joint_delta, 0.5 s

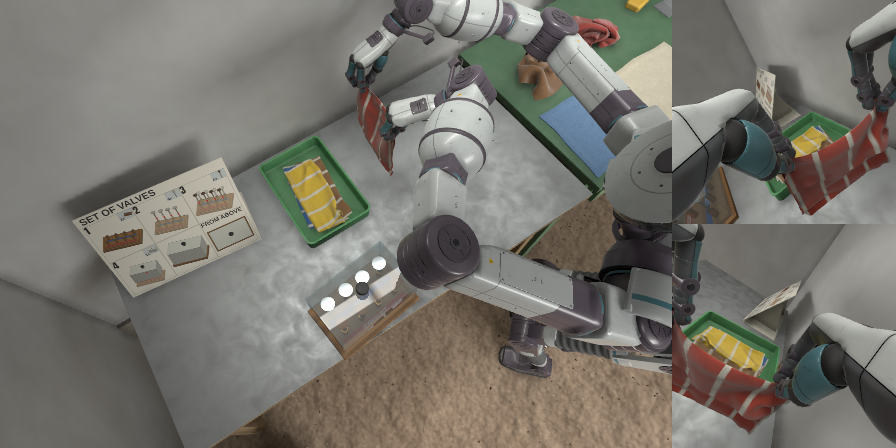R joints 123 47 -66 83 99 -66 -16, 883 -193 271, 12 16 -98, 61 77 20, 0, tips 19 48 154, 30 63 155, 6 63 155. L joints 153 16 -100 107 67 -102 126, 745 -75 273, 31 -1 -95, -76 -60 -24, 0, tips 22 -48 154, 31 -64 155, 6 -63 154. Torso joints 291. Base. Camera 519 630 1268, 23 -36 -91, -91 -42 -6

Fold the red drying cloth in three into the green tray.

Rt506533486i498480491m501489494 Lt504467486i497523490m500507496 B500500500
